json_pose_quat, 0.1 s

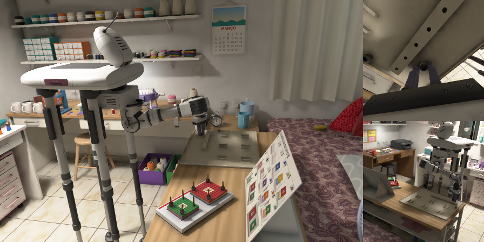R 515 399 21, 1 0 -100, -50 -86 -1, 23. Base. Camera 923 -1232 723, -30 89 -34, 95 30 -5
{"arm": {"position": [0.515, 0.399, 0.021], "rotation": [0.003, -0.965, 0.260, -0.004], "gripper": 0.023}, "base": [0.000, 0.000, 0.000]}

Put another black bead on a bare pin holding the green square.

{"arm": {"position": [0.515, 0.398, 0.021], "gripper": 0.014}}
